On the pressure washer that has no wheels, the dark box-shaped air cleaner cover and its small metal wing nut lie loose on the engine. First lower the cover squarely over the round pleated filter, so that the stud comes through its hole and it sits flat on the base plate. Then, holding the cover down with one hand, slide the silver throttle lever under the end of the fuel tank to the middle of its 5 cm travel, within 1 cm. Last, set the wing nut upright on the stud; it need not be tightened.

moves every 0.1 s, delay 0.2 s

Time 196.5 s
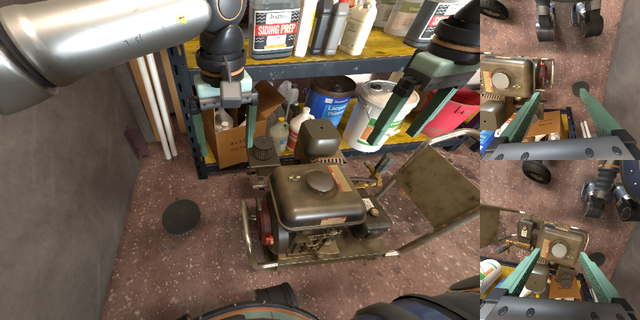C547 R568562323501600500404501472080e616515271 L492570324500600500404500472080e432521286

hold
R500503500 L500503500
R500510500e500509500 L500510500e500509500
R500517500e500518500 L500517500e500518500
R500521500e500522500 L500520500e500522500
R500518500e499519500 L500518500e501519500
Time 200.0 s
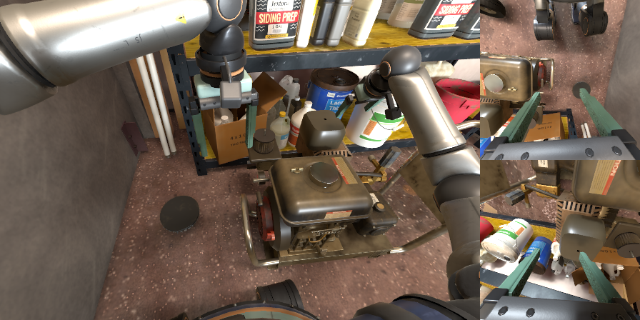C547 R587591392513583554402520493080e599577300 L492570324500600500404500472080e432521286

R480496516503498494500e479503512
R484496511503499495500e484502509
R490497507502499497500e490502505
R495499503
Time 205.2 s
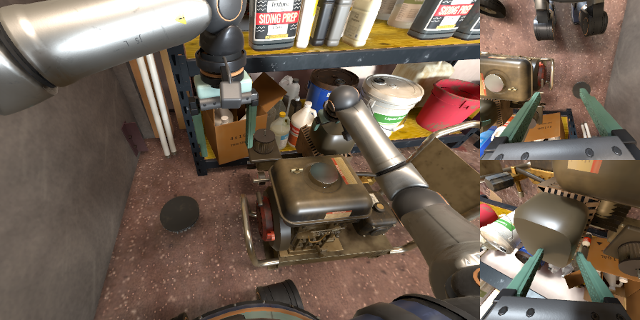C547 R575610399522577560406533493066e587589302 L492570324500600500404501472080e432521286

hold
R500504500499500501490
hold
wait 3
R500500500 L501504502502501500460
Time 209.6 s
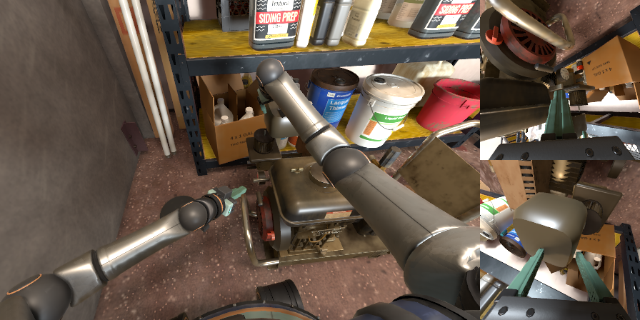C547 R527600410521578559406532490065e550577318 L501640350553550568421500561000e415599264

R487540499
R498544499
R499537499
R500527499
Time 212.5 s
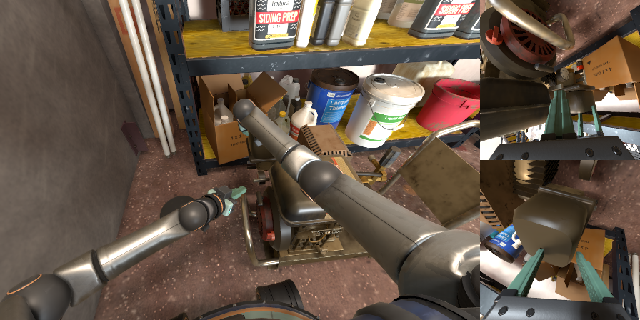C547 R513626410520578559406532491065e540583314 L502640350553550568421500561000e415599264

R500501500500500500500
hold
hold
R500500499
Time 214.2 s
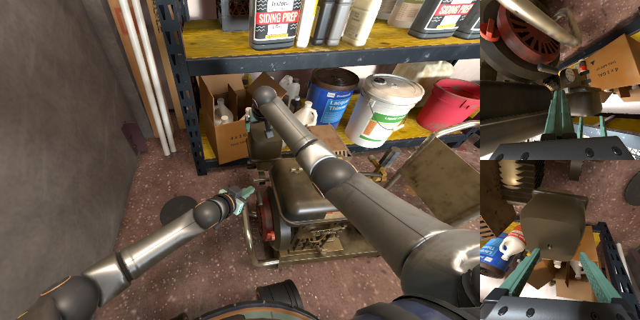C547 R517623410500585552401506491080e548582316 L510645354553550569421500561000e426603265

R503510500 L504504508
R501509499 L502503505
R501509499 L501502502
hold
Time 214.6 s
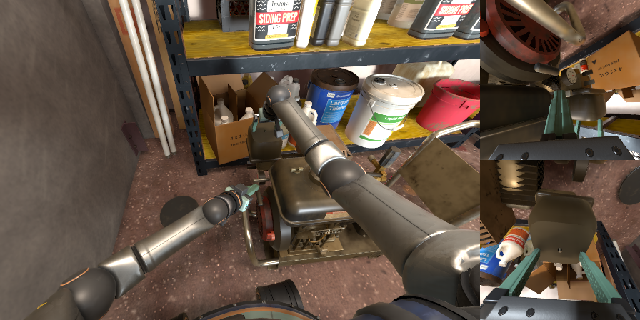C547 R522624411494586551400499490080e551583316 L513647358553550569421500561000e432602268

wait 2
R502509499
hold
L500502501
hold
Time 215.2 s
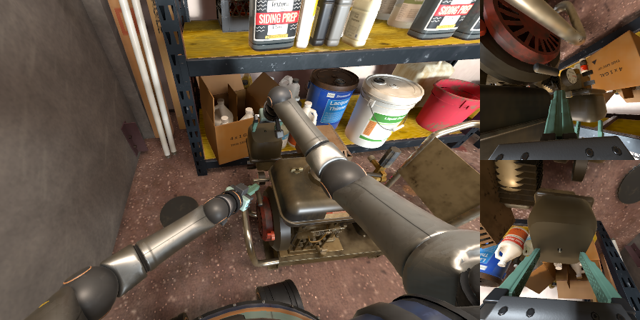C547 R522624412493586551401498490080e552584316 L514648359553550569421500561000e433602268

hold
L500500500
hold
L500500502
L499500506
L499501509
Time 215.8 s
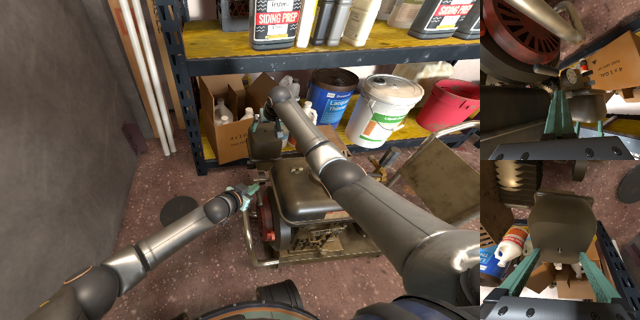C547 R522624412493586551401498490080e552584316 L514648359553550569421500561000e433602268

L499501511
L500500512
L499500513
L499500512
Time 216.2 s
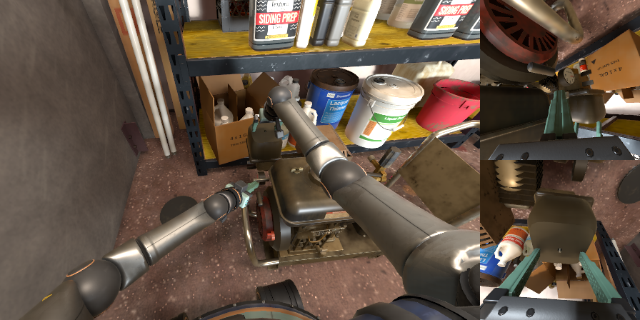C547 R522624412493586551401498490080e552584316 L513648362553550569421500561000e434600271

L500499511
L500499508
L500499505
hold
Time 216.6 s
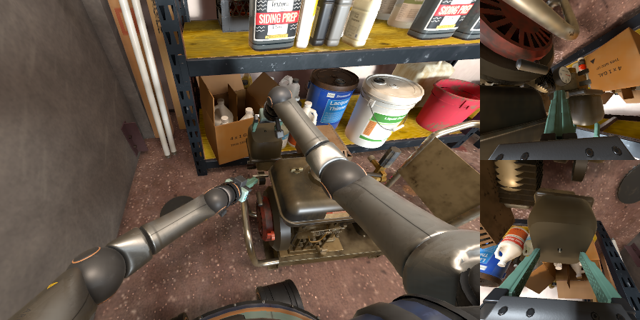C547 R522624412493586551401498490080e552584316 L513648367553550569421500561000e437595275

hold
hold
R501503497499500498470 L499498495
R502496494 L496496490
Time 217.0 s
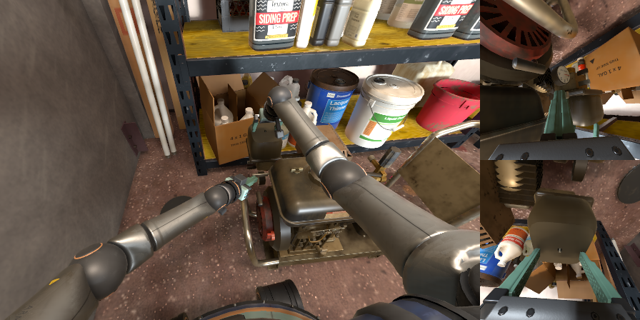C547 R522624412493586551401498490080e552584316 L513648368553550568421500561000e437595275

R504484488 L489492483
R505474481 L483487478
R509478469499500499500 L474482474
R514488458497500499500 L469478474
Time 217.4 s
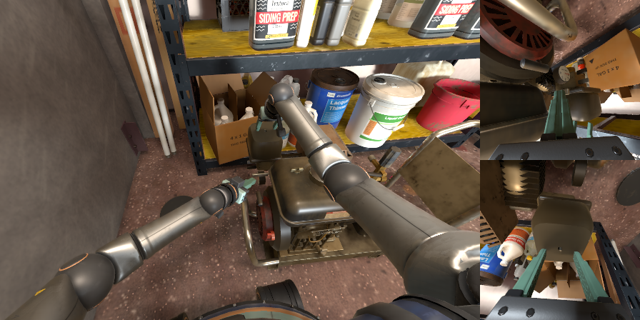C547 R523620407494586550401499490051e554585315 L509645362553550569421500561000e431598272

R517493451497500499500 L465476474499500500500
R518496450497500499500 L466476475
R518498451497500499500 L471479477
R518498451 L476483481
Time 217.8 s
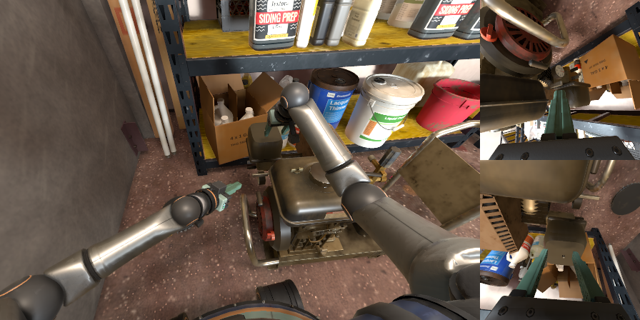C547 R530614389496587548401501490050e564593308 L495635351552550569421500561000e413598264

R518499449497500500500 L482488486e481496486
R517500450497500499500 L488492491
R515503456497500499500
R512506462e525504478 L498499500
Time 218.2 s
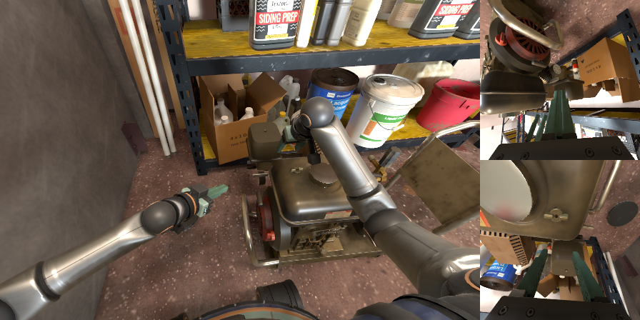C547 R538613368496589546401501490050e575601297 L486629343553550568421500561000e400595257

R507507472e526497484 L500500500
R504506482e521493491
R502504492e512495496
hold
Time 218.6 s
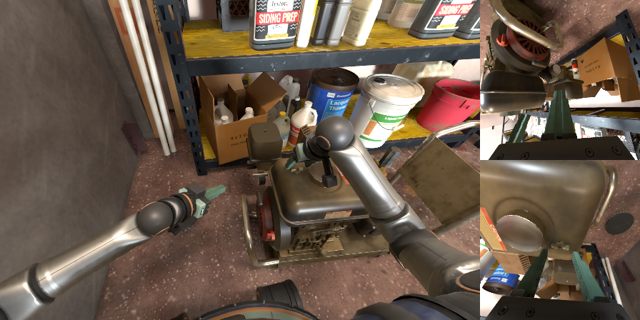C547 R542615353497589545401502490050e586603288 L485628342553550568421500561000e399595255

R500501499
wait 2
R499502502500501501500
R499503505500502502500
R499506505
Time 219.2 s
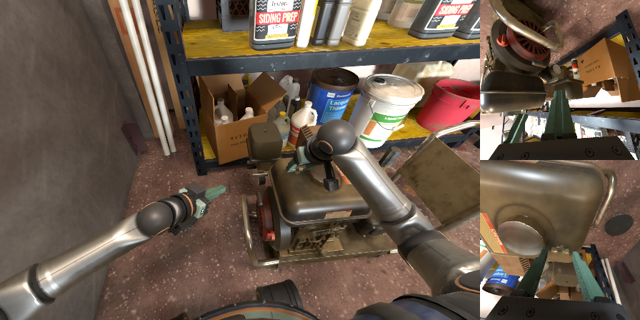C547 R542615352497589545401502489050e589602287 L485628342553550568421500561000e399595255

R499508503
R499508501
R500506500
hold
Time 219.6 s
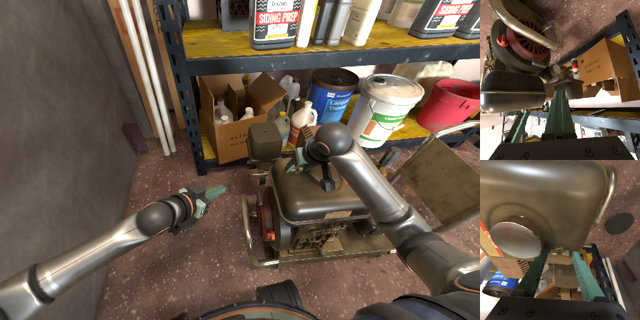C547 R542618353496589545400500491050e588602286 L485628342553550568421500561000e399595255

hold
R500502500500500500460
R500502500500500500460
R501502500500500500460
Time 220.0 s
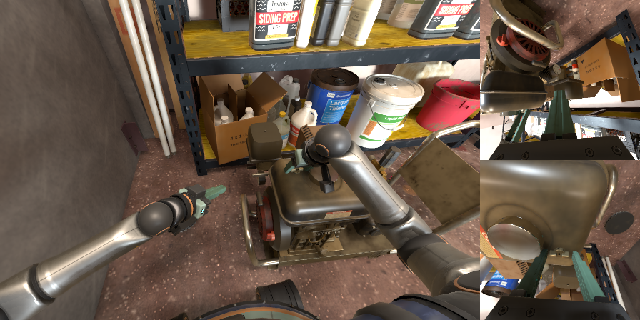C547 R542619354496589545400500491050e589603285 L485628343553550568421500561000e399595256

R502502500499501499460
hold
hold
R500496500500500500500
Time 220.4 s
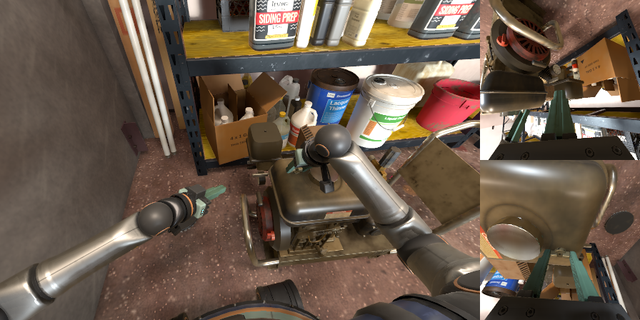C547 R542619354496589545400500492039e588603285 L485628343553550568421500561000e399595256

R500490502
R497483511500498500500
R493482522500497500500
R488488535500495500500
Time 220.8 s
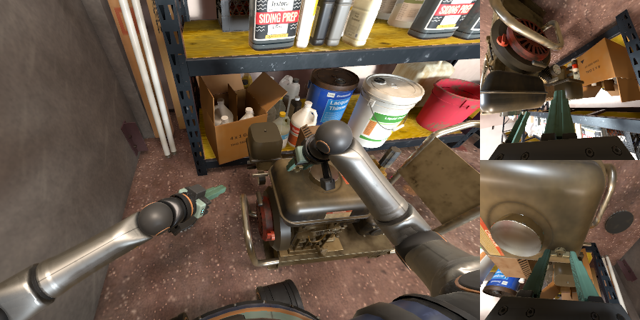C547 R542616354496589545400500491039e588602287 L485628342553550568421500561000e399595255

R485495544501494500500
R484499547501494500500
R483500548501494500500
R483500549501493500500
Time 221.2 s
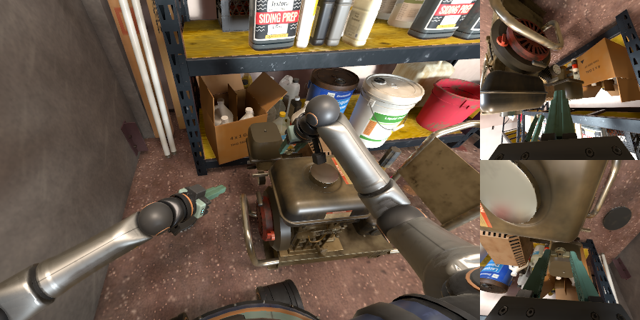C547 R536612370493590544401500484039e581598298 L485628342553550568421500561000e399595255

R484500549501493500500
R484501548501494500500
R485504546502495500500
R487509541502497500500
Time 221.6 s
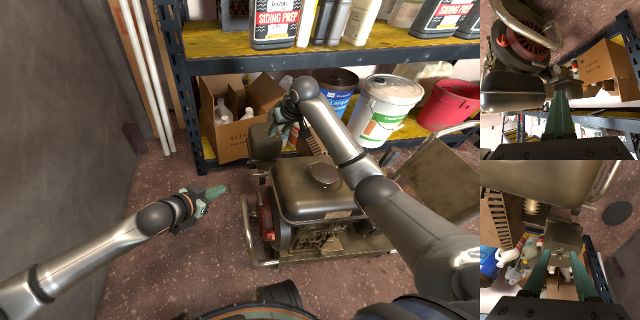C547 R529612392488590543403499474039e570590309 L485628342553550568421500561000e399595255

R490514533
R493513523
R497509514501500499500
R499504507
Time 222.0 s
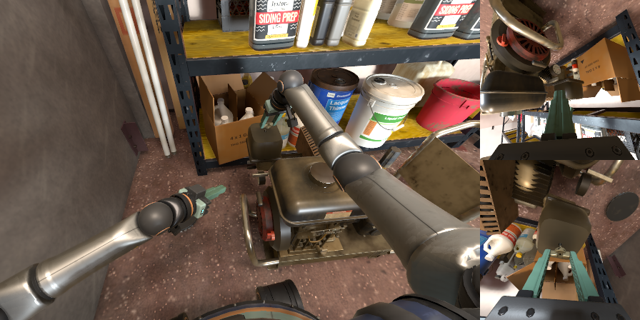C547 R523617408486589543405499470039e558580317 L485628342553550568421500561000e399595255

hold
hold
hold
hold
R499505501
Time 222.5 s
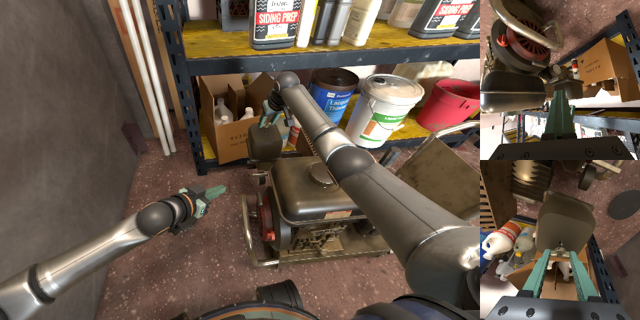C547 R522618410487589543405500470039e554577319 L485628342553550568421500561000e399595255

R497509502
R497511501
R499509500
R500509500
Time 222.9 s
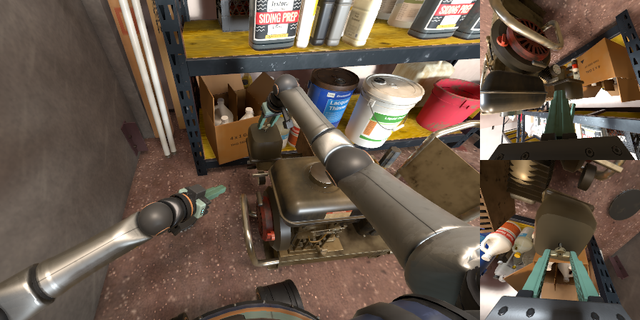C547 R521621411487589543405500470039e553577318 L485628342553550568421500561000e399595255

R500507500
R500504500500504500500
R500503500500508500500
R500503501501513500500
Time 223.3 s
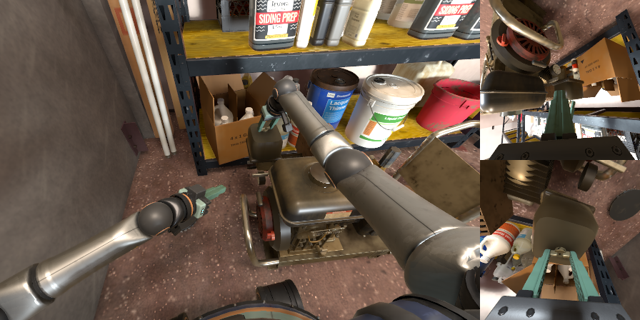C547 R522623411486589543404500471039e553578318 L485628343553550568421500561000e399595256

R500503501501516499500
R500503501501518500500
R500502501501518500500
R500502501501517499500
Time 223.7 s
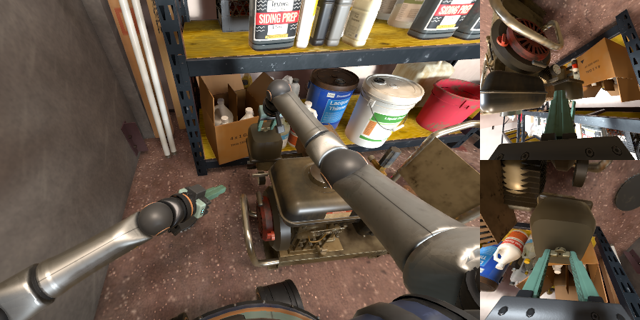C547 R522624411496589545400500491039e551578318 L485628343553550568421500561000e399595256

R500502501501515500500
R500502501501510500500
R500501501501506499500
R500498501
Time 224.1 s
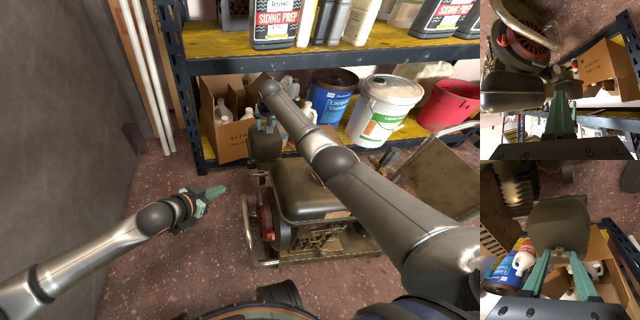C547 R522624411506589545401500514039e546576319 L485628343553550568421500561000e399595256

R499496501
R499495501
hold
hold
R500499500500500500500
